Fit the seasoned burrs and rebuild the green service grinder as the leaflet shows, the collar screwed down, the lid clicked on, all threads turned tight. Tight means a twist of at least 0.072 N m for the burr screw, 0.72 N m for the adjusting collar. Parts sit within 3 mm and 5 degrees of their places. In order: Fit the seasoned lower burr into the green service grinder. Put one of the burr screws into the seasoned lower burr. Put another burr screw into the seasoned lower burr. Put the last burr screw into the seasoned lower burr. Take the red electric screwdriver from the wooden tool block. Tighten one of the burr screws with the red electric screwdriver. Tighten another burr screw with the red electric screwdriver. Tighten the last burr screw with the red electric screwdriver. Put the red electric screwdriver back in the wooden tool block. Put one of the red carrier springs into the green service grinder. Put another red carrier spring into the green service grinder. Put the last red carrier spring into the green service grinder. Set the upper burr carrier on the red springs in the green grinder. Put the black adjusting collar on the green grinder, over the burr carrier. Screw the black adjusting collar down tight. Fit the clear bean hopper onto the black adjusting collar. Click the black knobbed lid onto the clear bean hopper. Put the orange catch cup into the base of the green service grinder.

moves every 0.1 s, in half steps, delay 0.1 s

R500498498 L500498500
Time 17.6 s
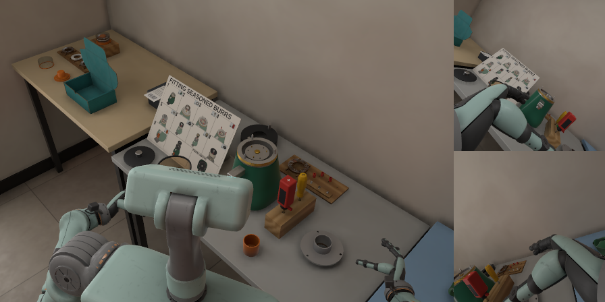C541 R598730416444527578581495559081t513490603i518589604m503590605e579743303 L444734463599511497498497400080t513510603i518411604m503411605e396748370

L502496502500502500500
R500496500 L514496507502506502500
L530496518505516503500
L549496529507526505500e490492571
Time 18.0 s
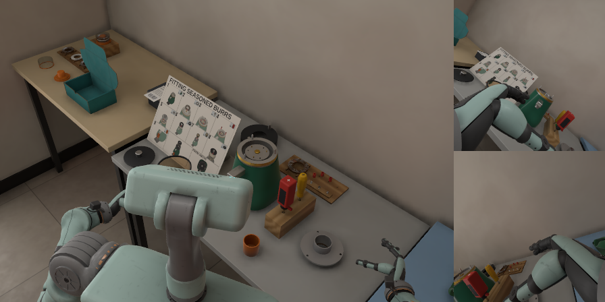C541 R598730416444527578581495559081t513490603i518589604m503590605e579743303 L448734464599512491491499400080t513510603i518411604m503411605e396748375

L563492540512536508500e488482599
L569486549515542511500e488470623
L569480557518544519500e490454639
L560470565523542524500e493432646
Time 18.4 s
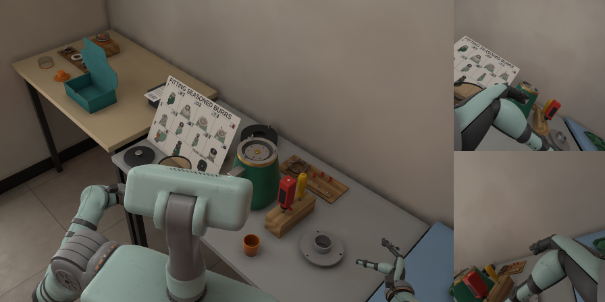C541 R598730416444527578581495559081t513490603i518589604m503590605e579743303 L460733473592520467465506406080t513510603i518411604m503411605e394745393

L540456574528540527500e495406644
L513440583531532530500e497382635
L484422591533524532500e495366617
L454398595537514529500e495356593
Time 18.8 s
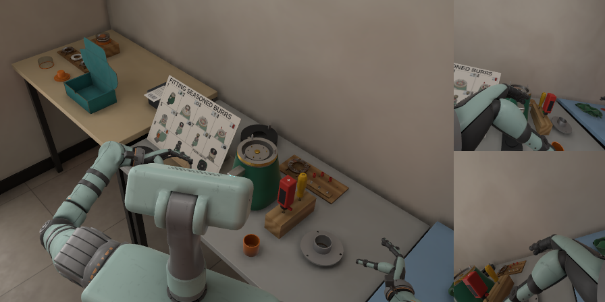C541 R598730417444527578581495559081t513490603i518589604m503590605e579743303 L466723490573546450439514422080t513510603i518411604m503411605e393725424

L427378591538504527500e493354567
L406362580537494523500e488356539
R499498496 L392356563536488515500e485372517
L388360543533486510500e484388499
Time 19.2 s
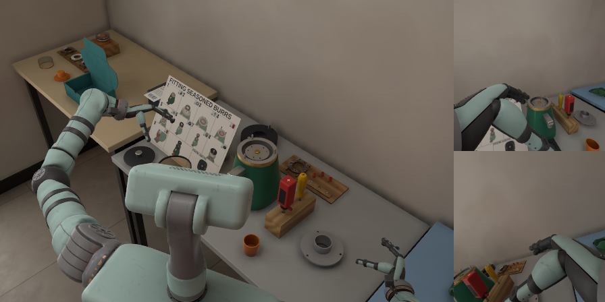C541 R598730417444527578581495559081t513490603i518589604m503590605e579743303 L449698510562571465434522428080t513510603i518411604m503411605e392694440

L397376523530486506500e484412491
L412400510526488505500e485432489
L435426503517490503500e492456489
L463458499508494500500e495478495
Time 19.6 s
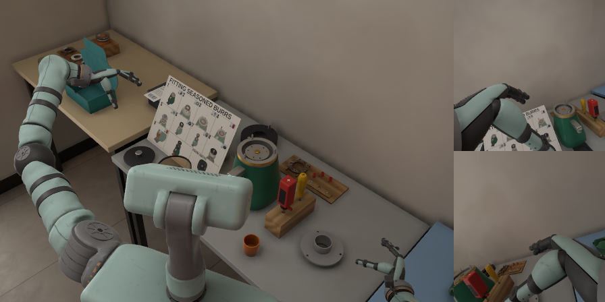C541 R598730416444527578581495559081t513490603i518589604m503590605e579743303 L426672515561578488440535428080t513510603i518411604m503411605e388671438

L487482498
hold
hold
hold
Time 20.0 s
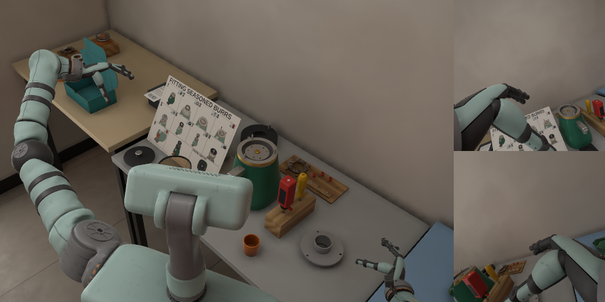C541 R598730417444527578581495559081t513490603i518589604m503590605e579743303 L424670516561578489441536428080t513510603i518411604m503411605e388670437

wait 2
L501496496
L501494496
L501494496
hold
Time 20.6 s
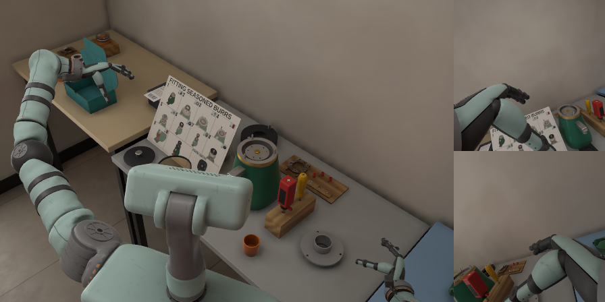C541 R598730416444527578581495559081t513490603i518589604m503590605e579743303 L424670515561578489441536428080t513510603i518411604m503411605e388670437

L501496496
hold
R500496498
R489490508502496498500
R473476528503486493500e531488522
R450460547504476489500e559474537
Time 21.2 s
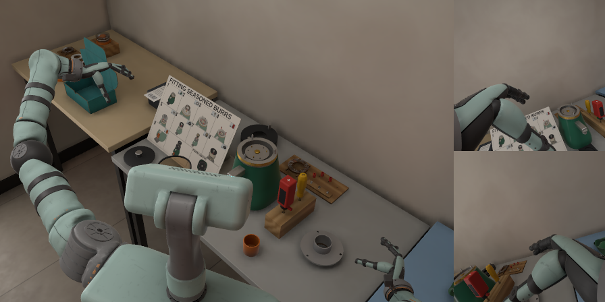C541 R596729418442527577579494561081t513490603i518589604m503590605e582742305 L424669515561578489441536428080t513510603i518411604m503411605e387670437

R430448559505468485500e578460551
R415442562504460479500e593442565
R406442558500458471500e601416573
R409450545497458466500e601390573
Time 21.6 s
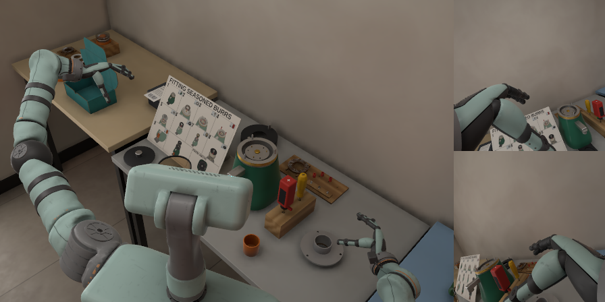C541 R582719430430532564562484577081t513490603i518589604m503590605e595735315 L424670515561578489441536428080t513510603i518411604m503411605e387670437

R428460529494464460500e595362566
R460468514489472455500e580340553
R500472502487484456500e559326531
R543470491487498458500e536318505
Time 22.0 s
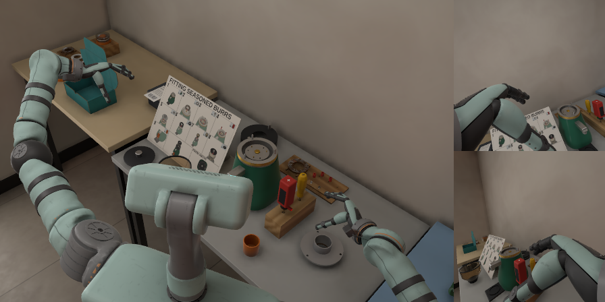C541 R567711437431560541531474591081t513490603i518589604m503590605e618697330 L424669516561578489441536428080t513510603i518411604m503411605e387670437

R578462480490510459500e512330479
R602448469493520465500e491354455
R614438458497528474500e475378440
R614434448502532481500e466406425
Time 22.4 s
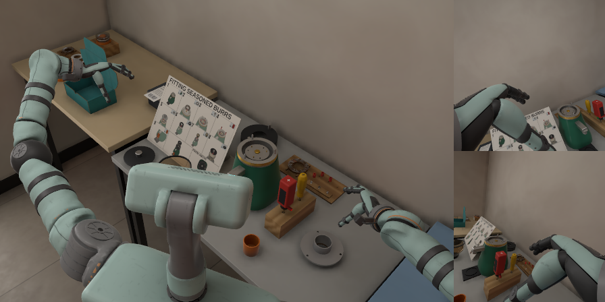C541 R583705434451578540531472591081t513490603i518589604m503590605e619670324 L424669516561578489441536428080t513510603i518411604m503411605e387670437

R605434444506532489500
R587442447507528494500
R566456456505524497500e472476451
R544470466506516499500e482494463
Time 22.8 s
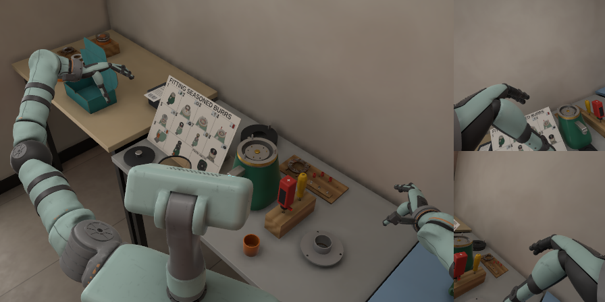C541 R606691423470580552548466581081t513490603i518589604m503590605e610653308 L424669515561578489441536428080t513510603i518411604m503411605e387670437

R521484481504508499500e492500481
hold
hold
R500496498
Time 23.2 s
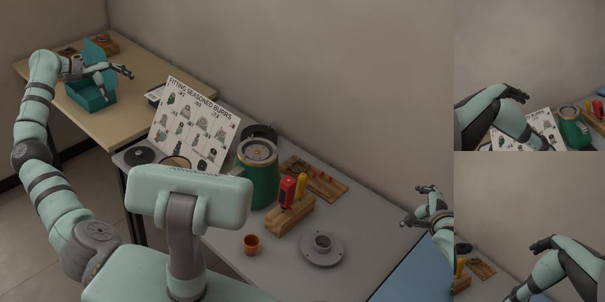C541 R612687419474578556554463576081t513490603i518589604m503590605e608652303 L424670515561578489441536428080t513510603i518411604m503411605e387670437

hold
B501501499
B503505497
B508512494
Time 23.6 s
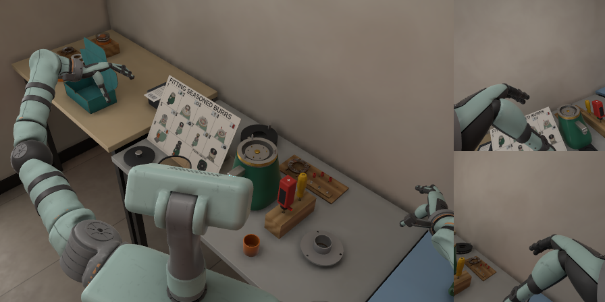C541 R612687418475578557554463575081t513490603i518589604m503590605e607652303 L425669516561579489441536428080t513510603i518411604m503411605e387670438

B513519490
L491504508500500500500 B518525486
B522531483
B526537480
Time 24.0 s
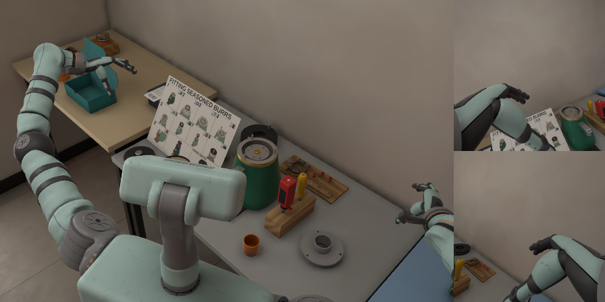C541 R610687422476578557556463574081t513490603i518589604m503590605e602652308 L425669524560579488438536430080t513510603i518411604m503411605e385670448

B529542477
B532546474
B535550472
B538553471
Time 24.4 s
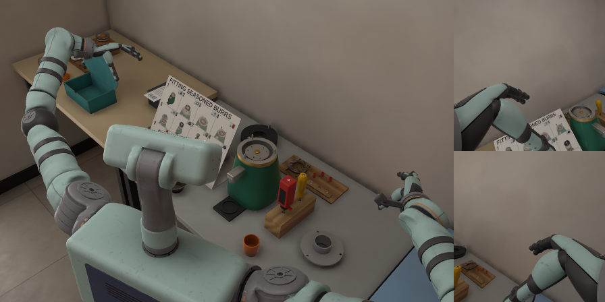C541 R603687432480578559561463570081t513490603i518589604m503590605e587652318 L426669547559579484434536434080t513510603i518411604m503411605e381670474

B539554470
B540556469
B541557468
B540556468
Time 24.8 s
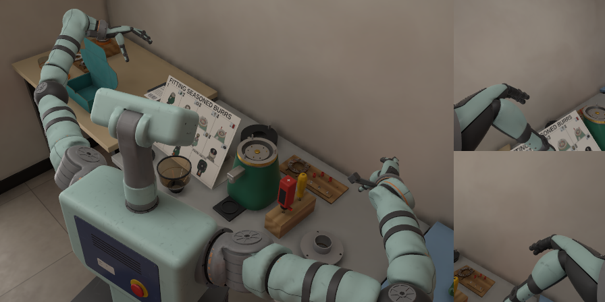C541 R594687449487579560568463563081t513490603i518589604m503590605e564652339 L430670582557579477427536442080t513510603i518411604m503411605e378670517

B539555469
B538553471
B536550472
B533546474
